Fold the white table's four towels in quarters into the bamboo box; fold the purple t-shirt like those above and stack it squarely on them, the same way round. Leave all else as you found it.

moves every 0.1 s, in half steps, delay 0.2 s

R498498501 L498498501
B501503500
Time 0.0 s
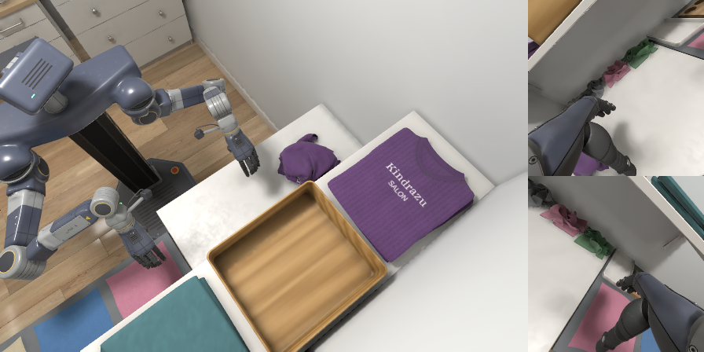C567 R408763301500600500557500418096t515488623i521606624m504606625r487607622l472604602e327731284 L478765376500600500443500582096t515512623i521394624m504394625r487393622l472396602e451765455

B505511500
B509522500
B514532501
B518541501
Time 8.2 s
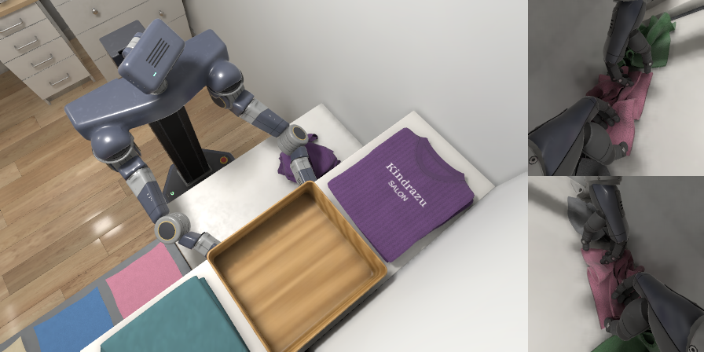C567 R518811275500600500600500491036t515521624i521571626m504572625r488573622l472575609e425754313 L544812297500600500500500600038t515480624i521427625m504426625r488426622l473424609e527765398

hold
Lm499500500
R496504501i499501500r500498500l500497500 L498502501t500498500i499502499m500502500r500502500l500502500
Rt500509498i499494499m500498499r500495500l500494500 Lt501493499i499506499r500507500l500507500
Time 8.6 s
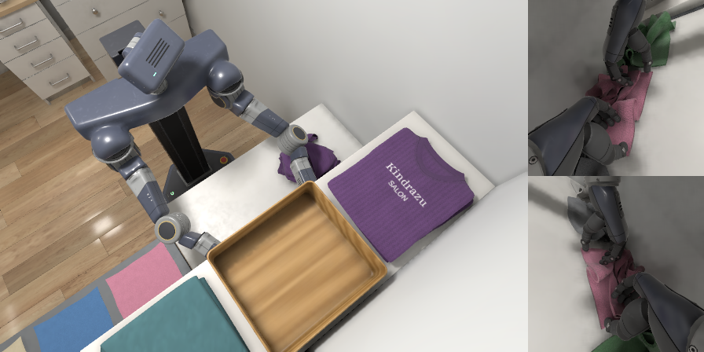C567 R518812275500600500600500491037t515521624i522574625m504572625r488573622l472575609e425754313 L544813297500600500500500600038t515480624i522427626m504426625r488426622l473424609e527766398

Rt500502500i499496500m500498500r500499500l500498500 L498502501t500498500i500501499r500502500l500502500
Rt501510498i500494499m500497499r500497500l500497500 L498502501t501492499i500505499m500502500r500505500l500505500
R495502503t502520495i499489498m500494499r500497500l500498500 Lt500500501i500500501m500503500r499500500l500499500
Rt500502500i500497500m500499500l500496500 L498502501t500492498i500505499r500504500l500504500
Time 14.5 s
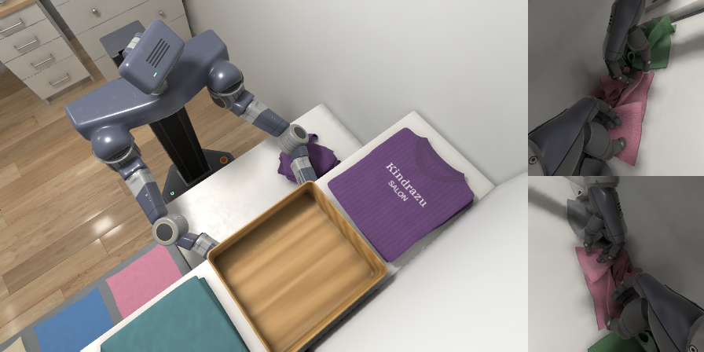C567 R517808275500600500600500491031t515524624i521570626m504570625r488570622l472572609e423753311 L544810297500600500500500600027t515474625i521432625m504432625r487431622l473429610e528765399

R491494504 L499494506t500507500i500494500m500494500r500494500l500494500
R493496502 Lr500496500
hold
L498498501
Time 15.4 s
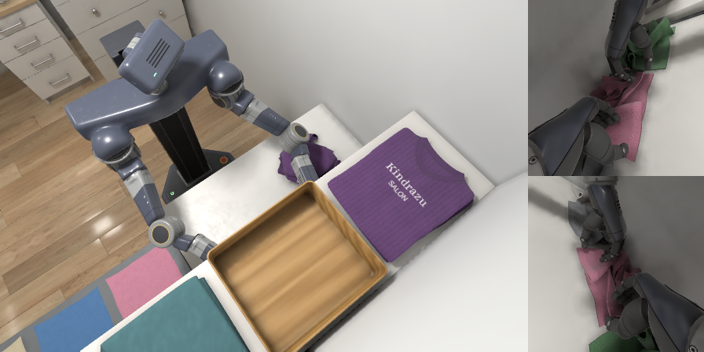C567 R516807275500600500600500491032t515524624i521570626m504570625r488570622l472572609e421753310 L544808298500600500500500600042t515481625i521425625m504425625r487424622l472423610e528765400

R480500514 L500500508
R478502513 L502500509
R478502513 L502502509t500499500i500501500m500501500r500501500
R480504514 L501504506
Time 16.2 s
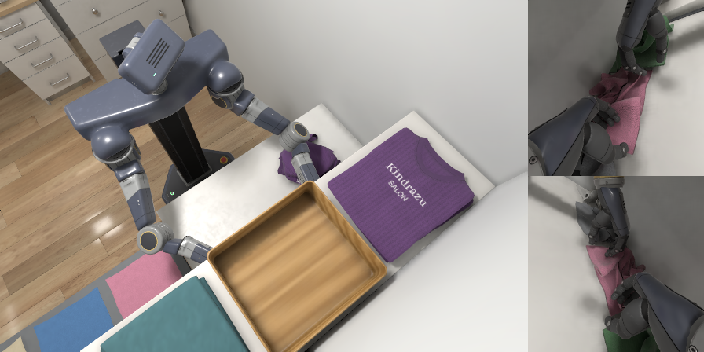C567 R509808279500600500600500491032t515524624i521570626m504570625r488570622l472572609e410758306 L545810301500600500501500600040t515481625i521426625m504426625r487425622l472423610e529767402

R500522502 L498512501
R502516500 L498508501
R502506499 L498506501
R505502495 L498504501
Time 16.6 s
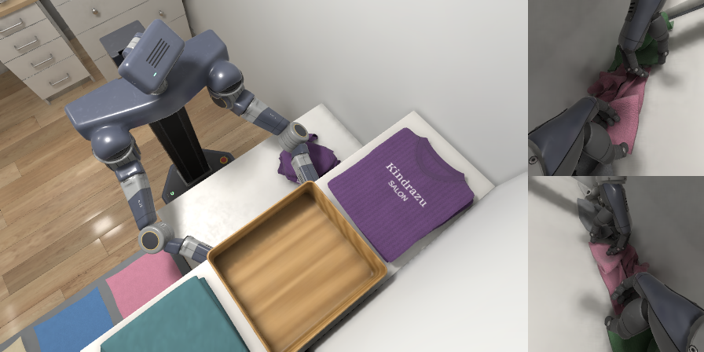C567 R510813279500600500600500491032t515524624i521570626m504570625r488570622l472572609e411760307 L545812301500600500500500600040t515481625i521426625m504426625r487425622l472423610e528768402

R510500494 L498502501
R515498491 L498500501
R517498488 L498500501
R515498487 L500500502
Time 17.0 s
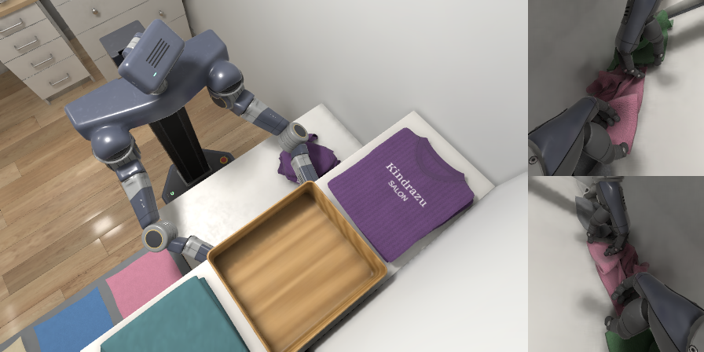C567 R512813277500600500600500491032t515524624i521570626m504570625r488570622l472572609e415759309 L545813301500600500500500600040t515481625i521426625m504426625r487425622l472423610e528768402

R513498491
R510498494r499501500
R505498497
hold
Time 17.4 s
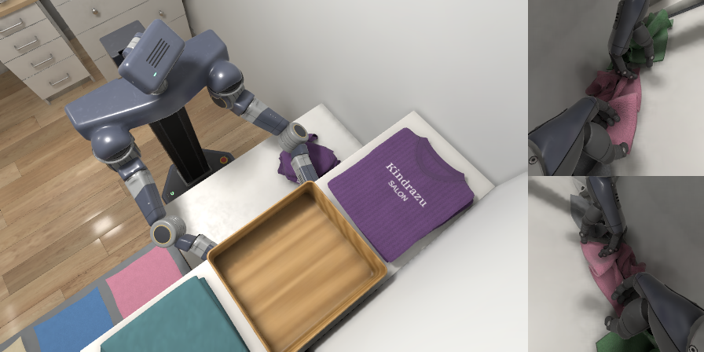C567 R516813275500600500600500491032t515524624i521570626m504570625r488570622l472572609e422756312 L545813301500600500500500600040t515481625i521426625m504426625r487425622l472423610e528768402

R498498501
R498498501
hold
hold
L498500501
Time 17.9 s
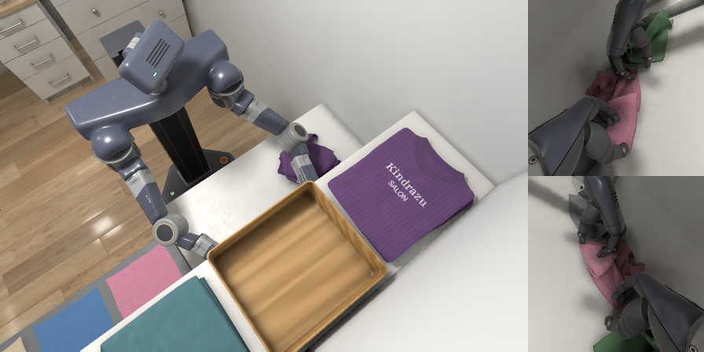C567 R516813274500600500600500491032t515524624i521570626m504570625r487571622l472572609e423756313 L545813301500600500500500600040t515481625i521426625m504426625r487425622l472423610e528768402

Rr501500500 L498502501
L498504501
L498504501
L498504501
L498506501
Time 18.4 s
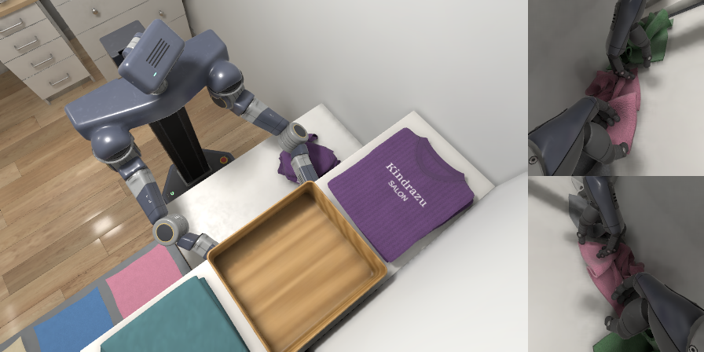C567 R516813274500600500600500491032t515524624i521570626m504570625r488571622l472572609e423756313 L545814301500600500500500600040t515481625i521426625m504426625r487425622l472423610e528768402

Li500499500m500499500
hold
L498508501
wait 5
Lm500498501
hold
Li500498500
hold
hold
Lt500500499m500498501
L497506503498500501500
L497508503496500501500
L497508503496500501500
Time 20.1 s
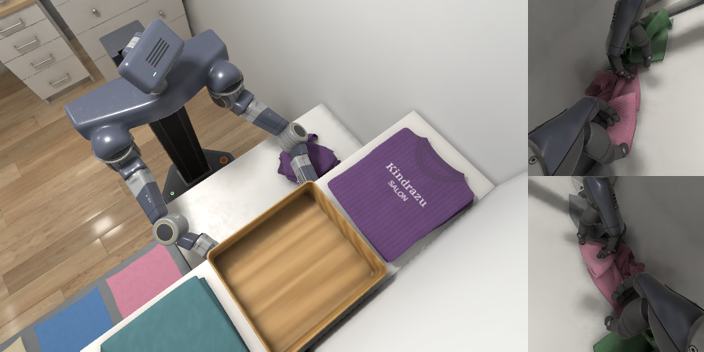C567 R516813274500600500600500491032t515524624i521570626m504570625r488571622l472572609e423756313 L545814301500600499500501600040t515481624i521426625m504426625r487425622l472423610e528768402

Lt501496500i500501500m500501500r500505500l500506500
Lt501489499i500505499m500503499
R498500501 Lt502483498i500509499m500505499
L498508501t501484497i500508499m500505499r500502500
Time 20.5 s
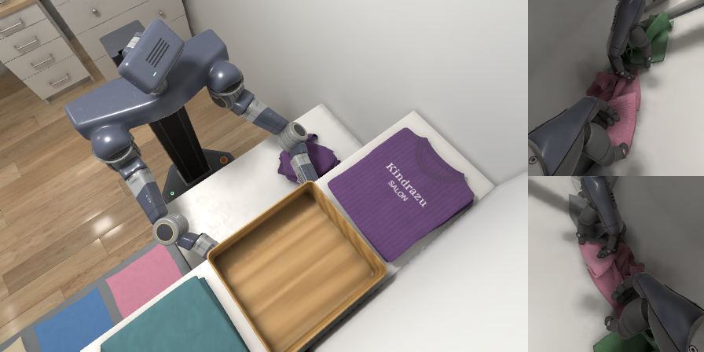C567 R516813274500600500600500491032t515524624i521570626m504570625r488571622l472572609e423756313 L545814301500600496500504600040t515481623i521425625m504426625r487428622l472426610e528770403

Lt501493499m500504500r500503500l500503500
L499508504t500501501i500502500m500503500r500505500l500504500
Lt500505502l500504500
Rr499500500 Lt499505502i500500501m500502501r500504500l500504500
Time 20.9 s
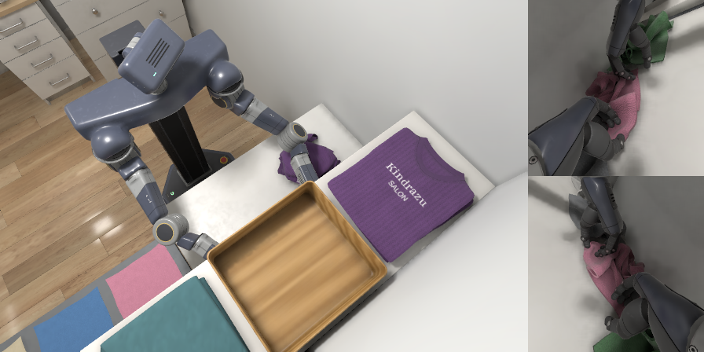C567 R516813274500600500600500491032t515524624i521570626m504570625r488571622l472572609e423756313 L545814301500600496501504600018t516465621i521433624m504431624r487431622l472429610e527770403

L499508504t499506502
Lr500502500
Lm500501500r500502500l500502500
Lm500501500
Rr501500500
L499510506t500494499i500505499m500504499r500501500
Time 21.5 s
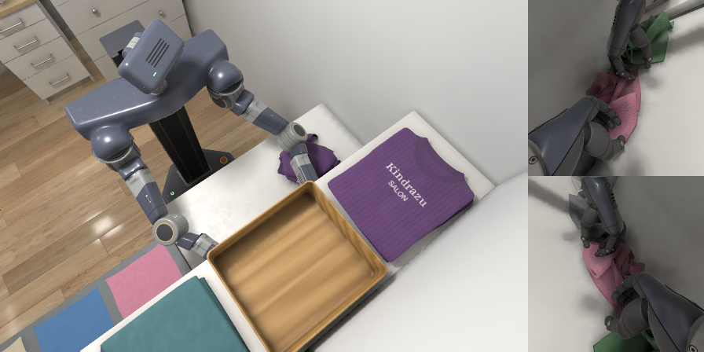C567 R516813274500600500600500491032t515524624i521570626m504570625r487571621l472572609e423756313 L545814300500600496501504600020t515468623i521434625m504433625r487438622l472436610e527770403

Lt502480493i500512497m500508498
Lt504467484i499520493m500511496l501501500
Lt504473486m500510497r500502500l501502500
Lt503481490i499515494r500503500l500503500
Rr499500500 Lt502489495i500513496m501504500r500503500l500503500
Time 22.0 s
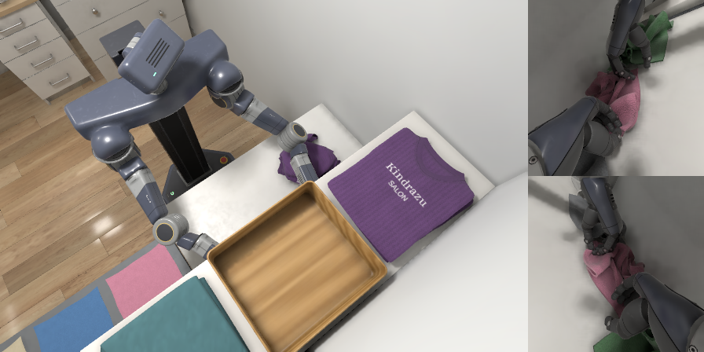C567 R516813274500600500600500491032t515524624i521570626m504570625r488570621l472572609e423756313 L545815301500600496501504600000t516450617i521442623m504443622r487439622l473437610e527770403

L499508504t503485492i500516495m501505499r500503500l500504500
Lt502487494i499514495r500503500l500504500
L499510504t503487494i498514495m500505499r500504500l500504500
Lt503490496i498512496
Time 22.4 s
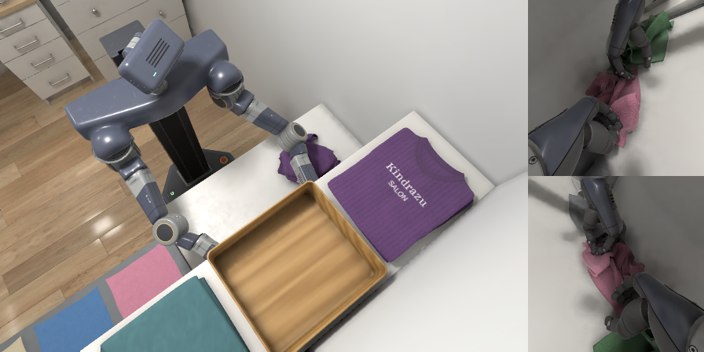C567 R516813274500600500600500491032t515524624i521570626m504570625r487570621l472572609e423756313 L545814301500600496500504600000t516448617i522444623m505446622r487443622l472442610e527770403

Lt504481489i499518493m500507498r500503500
L501510504r500502500l500502500
Lt505478486i499521491m501508497r500502500
L501510504t506477485i499521490m501508496r500502500l500502499
Lt506476485i499522490m501509496
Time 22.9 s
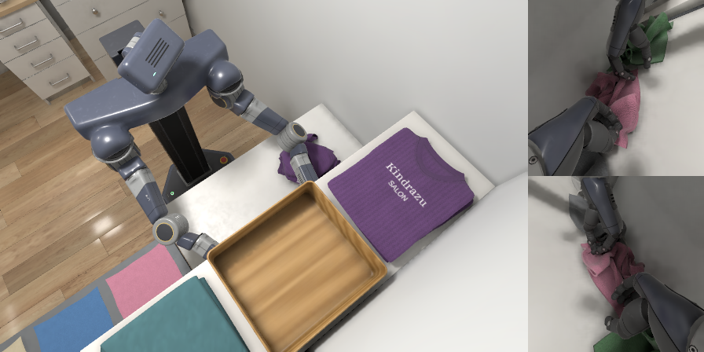C567 R516813274500600500600500491032t515524624i521570626m504570625r487570621l472572609e423756313 L545814301500600496501504600000t515448618i520444624m504447623r487447622l472445610e527770403

L497508503l500501500
Rr501500500 Lt505476484m500509496r500501500l500501500
L500500502500500500500t500511506i500501501m499499502r500504500l500503500
L500500500t500509506i500503501m500501502r500504500l500504500
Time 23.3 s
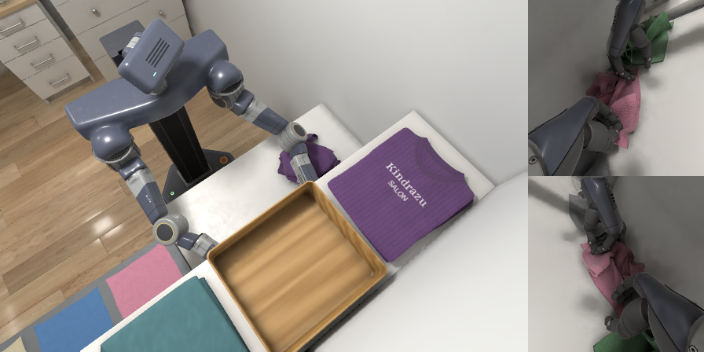C567 R516813274500600500600500491032t515524624i521570626m504570625r487570621l472572609e423756313 L545814301500600496501504600000t515447618i521445625m504448623r487449622l472447609e527770403

Li500505500m500502501
Lt500505504i500507499m500504501
Rr499500500 Lt500502502i500508498m500505500
Li499509498
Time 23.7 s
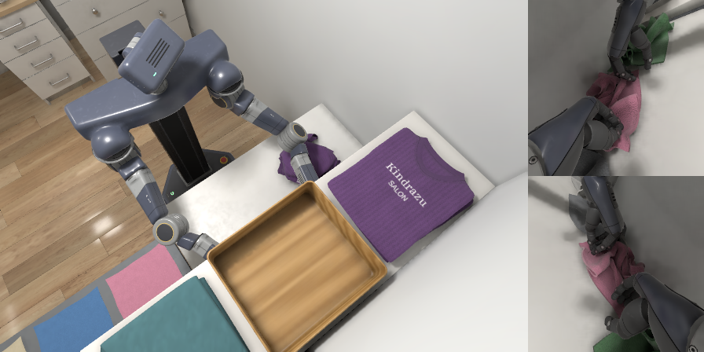C567 R516813274500600500600500491032t515524624i521570626m504570625r488570621l472572609e423756313 L545814300499600495501505600000t515452623i522445627m504449626r487453622l472451609e527770403

Lt502492496i498512496m501505497
Rr500501500 Lt504476487i497521491m501509494
Lt507462475i496528486m501513492
R497496503t500498500i500502500m500502500r501503500l500502500 L499502504t507462475
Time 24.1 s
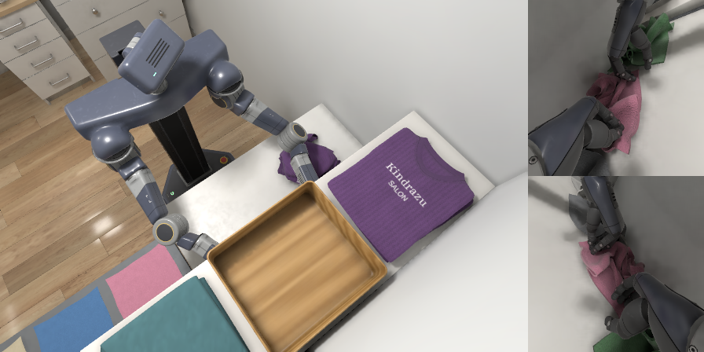C567 R516813274500600500600500491032t515524624i521570626m504570625r487570621l472572609e423756313 L545814300500600495501505600000t514452623i522447627m504452626r487453622l472451609e527770403

R495492503 L499498504t506472483i497520490m501508494r500498500l500498500
R496492501t500497500i500503500m500503500r500503500l500503500 L497496503t502491495i498510495m500502497r500496500l500496500
R494490501t500497500i500503500 L497494503t501515502i499494499m499487502r500487500l500489500
R493488502m500502500r500502500l501503500 L498492501t501511503i498499500m500496501r500495500l500495500
